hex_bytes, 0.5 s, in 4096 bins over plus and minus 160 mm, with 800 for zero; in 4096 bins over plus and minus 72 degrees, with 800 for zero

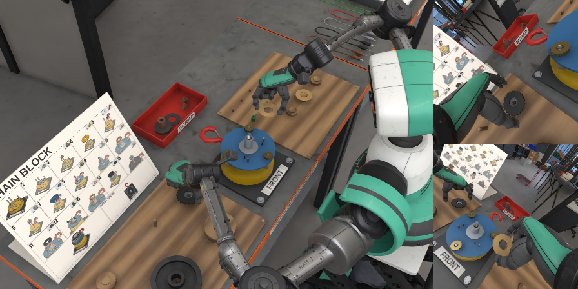R 149 989 947, -7 98 -20, -95 0 32, 33, tips 16 14 124, 15 80 125, 6 43 68, -10 41 61, -22 40 55. L -81 1107 751, 0 100 0, 60 0 -80, 87, tips 15 4 125, 24 -98 125, 6 -97 125, -10 -40 66, -22 -39 59. Base. Camera 2048, 0 77 63, 100 0 0

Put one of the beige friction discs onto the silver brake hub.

BC193D942800800800CE8800800800800800800800800800800800800800800800800800800800800800181800800800800800800800800800800800800800800800800800800
